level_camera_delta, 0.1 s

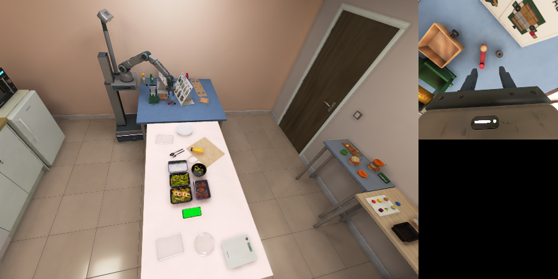R -327 1287 1981, 3 100 0, 94 -3 -33, 50. Base. Camera 1430, 9 72 69, 99 -13 0

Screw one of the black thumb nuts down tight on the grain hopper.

R533534495499482503500 B500500500
